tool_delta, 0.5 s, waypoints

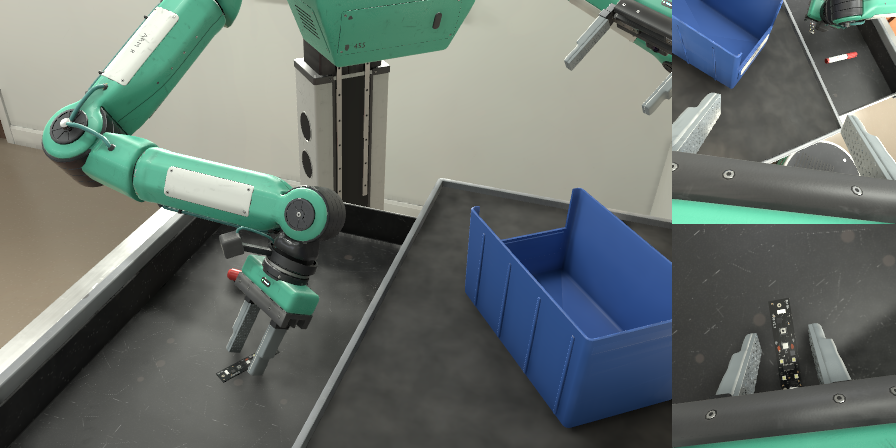R -124 641 648, -43 83 -35, -62 1 79, 44. L 347 330 816, -66 66 -35, -60 -19 78, 110. Camera 657, -1 56 83, 100 1 0

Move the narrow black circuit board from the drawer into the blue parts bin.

R500500501500500500488 L500500500500500500500
